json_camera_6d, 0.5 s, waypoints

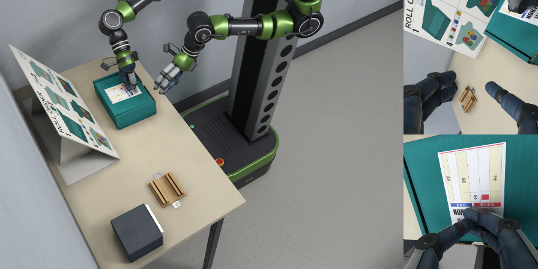R -256 -173 1410, 5 71 70, -52 -57 63, 0, tips 0 0 142, 12 -1 144, -12 1 144. L -128 -150 1276, -61 78 10, 19 3 98, 40, tips 0 29 145, 12 -28 147, -12 -28 147. Base. Camera 1152, 6 -57 -82
{"right": {"position": [-0.256, -0.173, 1.410], "rotation": [-0.850, 0.399, -0.344, -0.524, -0.575, 0.629], "gripper": 0.000, "thumb": [0.000, 0.000, 0.142], "index": [0.012, -0.001, 0.144], "middle": [-0.012, 0.001, 0.144]}, "left": {"position": [-0.128, -0.150, 1.276], "rotation": [-0.765, -0.622, 0.167, 0.191, 0.028, 0.981], "gripper": 0.040, "thumb": [0.000, 0.029, 0.145], "index": [0.012, -0.028, 0.147], "middle": [-0.012, -0.028, 0.147]}, "base": [0.000, 0.000, 0.000]}

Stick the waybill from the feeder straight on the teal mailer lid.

{"right": {"position": [-0.309, -0.146, 1.393], "rotation": [-0.851, 0.402, -0.339, -0.523, -0.580, 0.625], "gripper": 0.000, "thumb": [0.000, 0.019, 0.130], "index": [0.012, -0.015, 0.136], "middle": [-0.012, -0.012, 0.137]}, "left": {"position": [-0.129, -0.149, 1.277], "rotation": [-0.766, -0.621, 0.167, 0.191, 0.028, 0.981], "gripper": 0.040, "thumb": [0.000, 0.030, 0.145], "index": [0.012, -0.028, 0.147], "middle": [-0.012, -0.028, 0.147]}, "base": [0.000, 0.000, 0.000]}
